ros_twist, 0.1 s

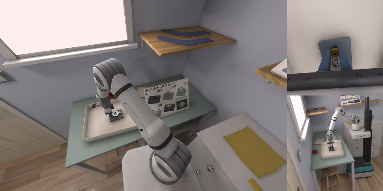R 524 297 72, 0 1 -100, 100 8 0, 19. Base. Head -14 48. Camera 1 131 828, 65 -16 -74, -24 -97 0

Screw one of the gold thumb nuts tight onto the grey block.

twist: {linear: {x: 0.000, y: 0.000, z: 0.000}, angular: {x: 0.00, y: -0.03, z: -2.06}}
gripper: {position: 0.013}
cmd_vel: {linear: {x: 0.000, y: 0.000}, angular: {z: 0.00}}
head: {pan: 0.00, tilt: 0.00}
